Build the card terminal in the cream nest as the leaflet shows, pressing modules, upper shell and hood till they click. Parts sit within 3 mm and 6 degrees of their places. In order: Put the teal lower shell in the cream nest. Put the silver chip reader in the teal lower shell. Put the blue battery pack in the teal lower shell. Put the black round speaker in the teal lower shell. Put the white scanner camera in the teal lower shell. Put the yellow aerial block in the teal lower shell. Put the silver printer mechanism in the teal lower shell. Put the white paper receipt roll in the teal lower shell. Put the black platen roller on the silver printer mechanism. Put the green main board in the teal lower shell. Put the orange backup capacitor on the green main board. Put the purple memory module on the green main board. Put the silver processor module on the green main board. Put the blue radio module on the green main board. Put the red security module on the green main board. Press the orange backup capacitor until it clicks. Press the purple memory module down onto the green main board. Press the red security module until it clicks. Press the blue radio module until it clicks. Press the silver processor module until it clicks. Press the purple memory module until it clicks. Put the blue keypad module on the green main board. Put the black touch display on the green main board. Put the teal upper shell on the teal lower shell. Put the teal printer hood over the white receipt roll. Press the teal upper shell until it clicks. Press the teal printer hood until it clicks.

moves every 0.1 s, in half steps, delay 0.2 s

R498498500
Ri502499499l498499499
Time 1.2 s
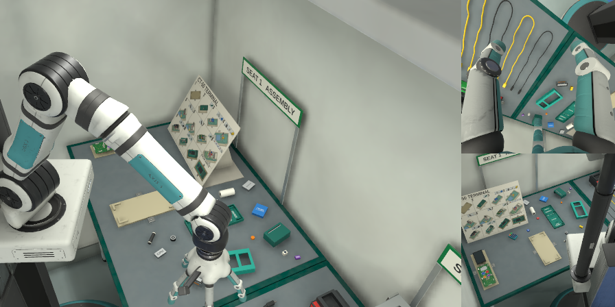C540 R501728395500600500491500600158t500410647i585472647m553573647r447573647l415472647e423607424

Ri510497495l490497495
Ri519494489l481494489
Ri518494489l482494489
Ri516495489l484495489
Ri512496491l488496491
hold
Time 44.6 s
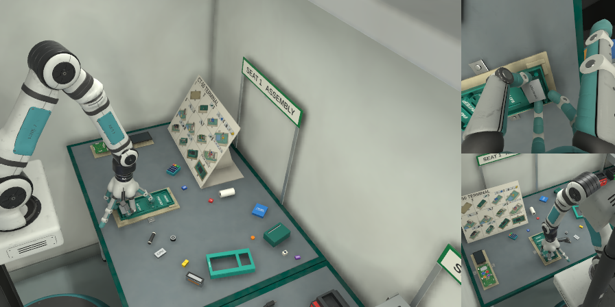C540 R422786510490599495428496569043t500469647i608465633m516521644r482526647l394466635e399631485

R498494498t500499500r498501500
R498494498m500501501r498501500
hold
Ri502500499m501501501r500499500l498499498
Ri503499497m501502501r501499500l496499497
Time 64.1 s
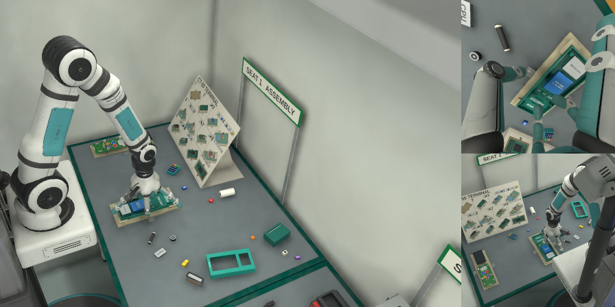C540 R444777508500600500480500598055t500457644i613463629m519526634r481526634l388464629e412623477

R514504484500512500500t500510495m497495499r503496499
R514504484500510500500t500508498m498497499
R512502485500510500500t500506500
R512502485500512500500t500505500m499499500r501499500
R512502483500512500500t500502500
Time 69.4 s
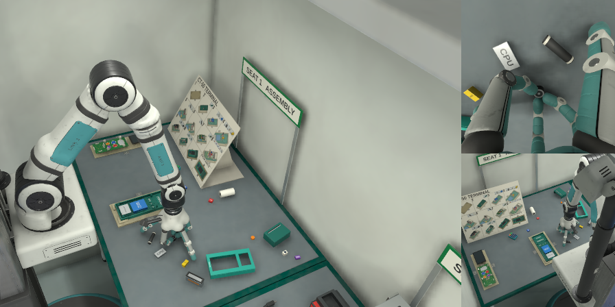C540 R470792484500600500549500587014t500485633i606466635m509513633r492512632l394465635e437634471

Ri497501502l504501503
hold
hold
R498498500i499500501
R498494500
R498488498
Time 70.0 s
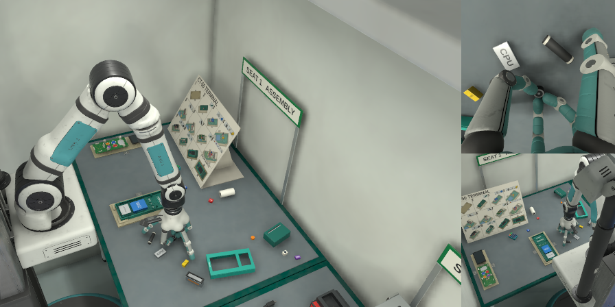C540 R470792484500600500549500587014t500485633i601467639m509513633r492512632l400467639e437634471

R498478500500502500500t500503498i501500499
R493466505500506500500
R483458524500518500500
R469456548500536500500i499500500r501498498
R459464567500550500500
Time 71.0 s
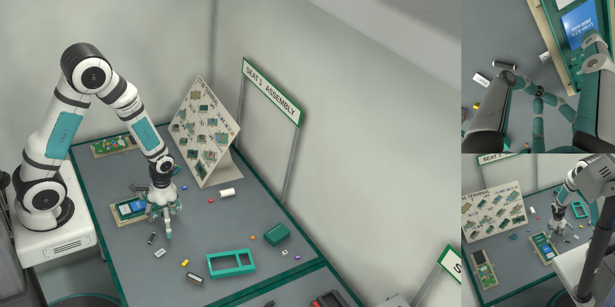C540 R458780503500600499584500554014t500485633i600467639m509513633r491512632l400467640e420626476

R454502571502552502500
R464506558502544500500
R474510541502532500500
R483514522502518500500
R492510511502508500500
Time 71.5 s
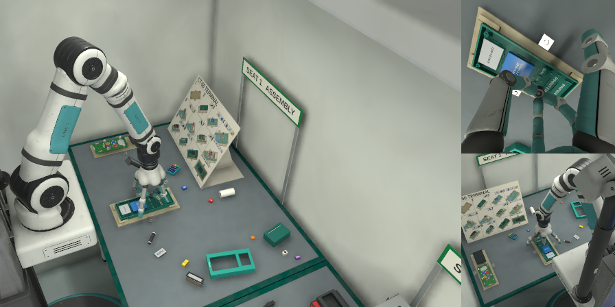C540 R445780523500600500600500505014t500485633i600467639m509513633r491512632l400467640e415628487

hold
hold
R499498496
hold
hold
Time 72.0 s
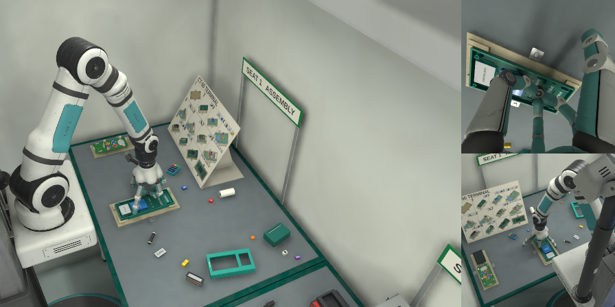C540 R443783527500600500600500497014t500485633i600467639m509513633r491512632l400467640e415629490

R499502496502500500500
R499504496504498501500
R499504496504496499500
R501502496504498499500
R499502496
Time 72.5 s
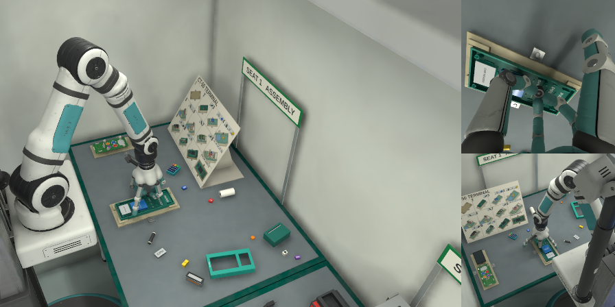C540 R443783527500600502600500498014t500485633i600467639m509513633r491512632l400467640e415629490

R498504498
R498508498
R500514498
R500516498
R498516498
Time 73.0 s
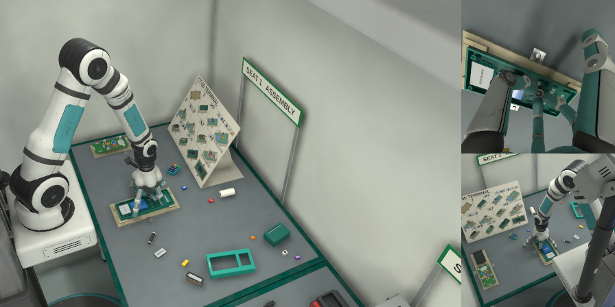C540 R443785526500600503600500498014t500485633i600467639m509513633r491512632l400467640e416630490

R498510498
R500506498
hold
hold
hold
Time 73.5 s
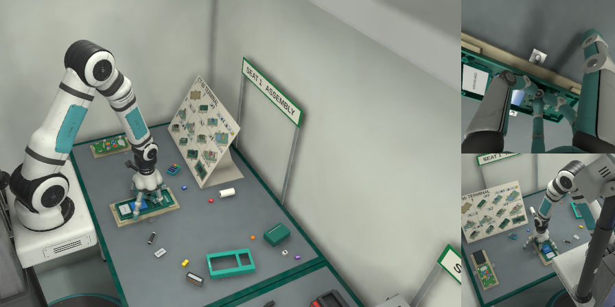C540 R443789526500600503600500498014t500485633i600467639m509513633r491512632l400467640e418632493

Rt500501499m499499499r500499500
Rt500501500m500499500r500499500
Rt500499500m500501500r500501500
Rm501501500r500501500
Rt500498500m501502500r499502500
Rt500497500i506498496r498502500l494498496
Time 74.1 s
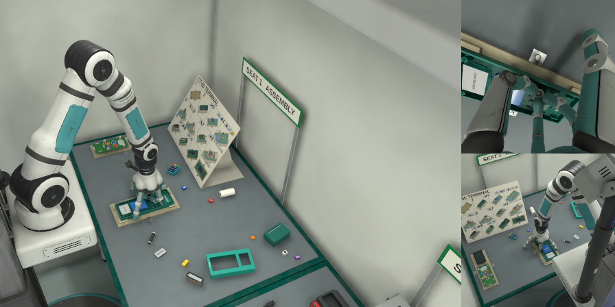C540 R443789526500600503600500498014t500485633i600467639m509513633r491512633l400467640e418632493

Ri509497494l491497493
Ri509497493l491497493
Ri506498495l496499496
Rl496499497
R498494498
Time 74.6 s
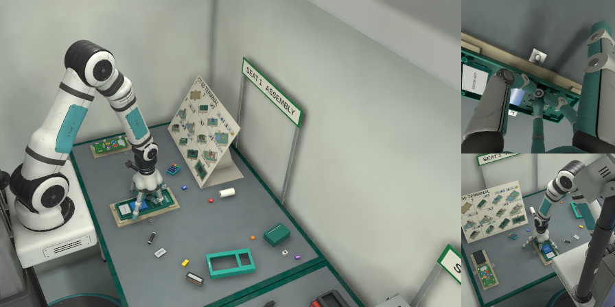C540 R443789526500600503600500498020t500482633i608465633m510514633r490514633l393465634e418632493

R498486498
R498474498i501500499l498500498
R500460498i502500498
R500450498l498499498
R499450496i502499499
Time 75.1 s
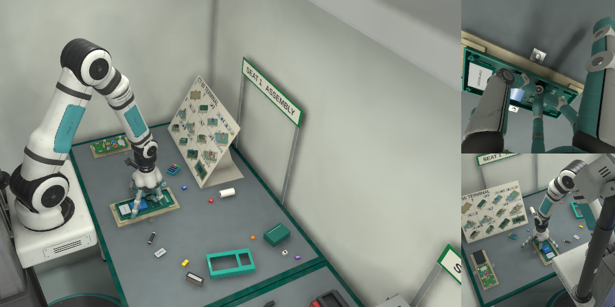C540 R443785527500600503600500498020t500482633i611464631m510515633r490514633l389464631e417631491

R499458496
R500470498
R500484500
R500494498
hold
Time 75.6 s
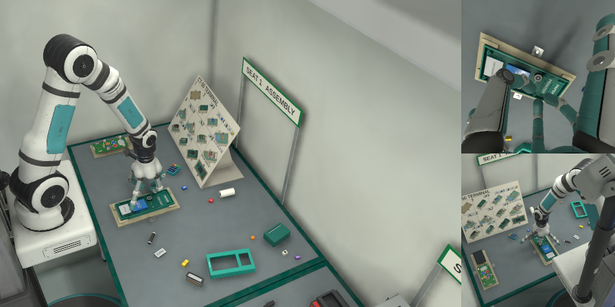C540 R443775526500600503600500498020t500482633i613463629m510515633r490514633l388463629e410625483

R500498498
hold
Rt500497502i499501501m502503502r498503502l501501501
Rt500482512i493503506m511515511r489515512l507503506
Rt500457516i483506512m526536517r474536517l517506512
Rt500442512i477507515m535548512r465548513l523507515
Rt500448502i480506512m531543502r469543502l520506511
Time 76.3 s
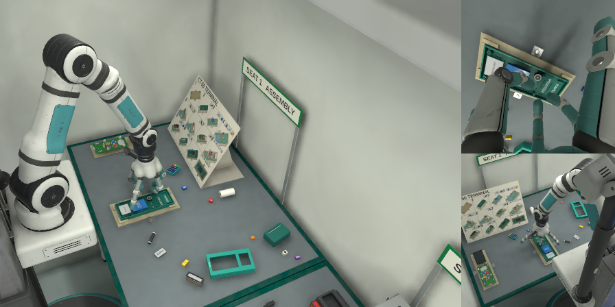C540 R443774526500600503600500498040t500471641i609465632m516523640r484523640l391465633e410624483

Rt500468496m520527496r480527496
hold
Rt500496499l502501501
Rt500499500
Rt500501500i499500500l502501501
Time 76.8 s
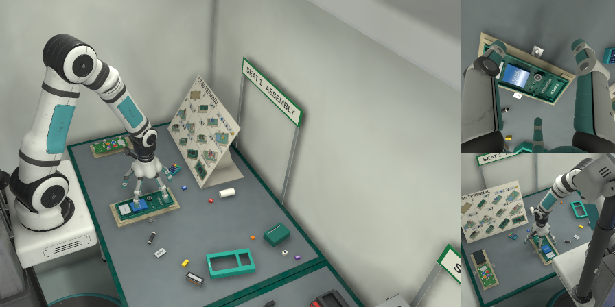C540 R443774526500600503600500498158t500410646i587472646m552572647r448572647l414472646e410624483

R503498496500498500500t500509500i496501500m498497500r502497500l505502500
R507498495500494500500t500512500i493502500m496494500r504494500l508502500
R509498493500494500500t500511500i491503500m494492500r506492500l509503500
R511498491500494500500t500508500i490503500m494492500r506492500l509503500
R513498492500494500500t500506500i490503500m494492500r506492500l510503500
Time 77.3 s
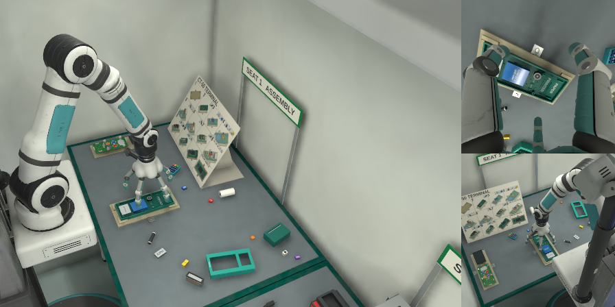C540 R444774526500600503600500501149t500420647i580474647m550568647r450568647l421474647e410624483

R515500490500492500500t500504500i490503500m494492500r506491500l510503500
R522500487500488500500t500504500i490504500m494491500r507491500l511503500
R526498485500486500500t500505500i490504500m494491500r507491500l511504500
R530498486500484500500t500506500i490504500m494491500r507491500l511504500
R530500486500484500500t500507500i490503500m493491500r507491500l511504500
